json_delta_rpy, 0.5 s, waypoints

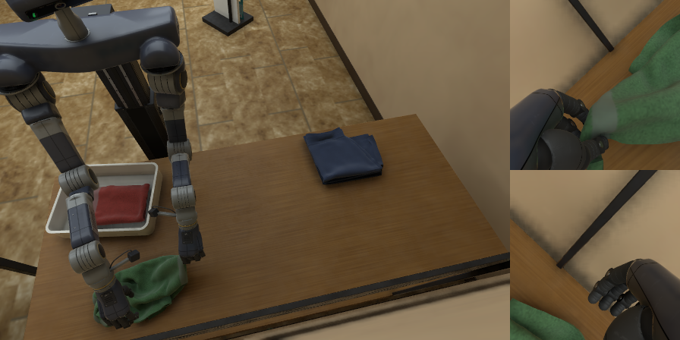R 691 -1 149, 0 0 -100, 98 21 0, 45, tips 15 17 124, 21 77 125, 4 77 125, -12 77 122, -27 80 109. L 550 181 118, 0 0 -100, -99 11 0, 0, tips 22 -55 121, 21 -75 125, 4 -47 126, -13 -56 122, -28 -58 109. Base. Camera 819 376 1079, -50 7 -86, 17 99 -1

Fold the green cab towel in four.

{"right": {"position": {"x": 0.5, "y": -0.3, "z": 45.6}, "grip": 0.48, "thumb": {"thumb_x": 0.1, "thumb_y": -0.3, "thumb_z": 0.0}, "index": {"index_x": 0.0, "index_y": 0.1, "index_z": 0.0}, "middle": {"middle_x": 0.0, "middle_y": 0.1, "middle_z": 0.0}, "ring": {"ring_x": 0.0, "ring_y": 0.1, "ring_z": 0.0}, "little": {"little_x": 0.0, "little_y": 0.1, "little_z": 0.0}}, "left": {"position": {"x": 0.5, "y": -0.1, "z": 46.4}, "thumb": {"thumb_x": -5.9, "thumb_y": 0.2, "thumb_z": 0.0}, "index": {"index_x": 0.1, "index_y": 1.4, "index_z": -0.1}, "middle": {"middle_x": 0.6, "middle_y": 3.3, "middle_z": -1.8}, "ring": {"ring_x": 0.0, "ring_y": -0.8, "ring_z": 0.0}, "little": {"little_x": 0.1, "little_y": 0.0, "little_z": 0.0}}, "base": {"forward": -0.2, "left": 0.0, "turn_left": 0.0}}
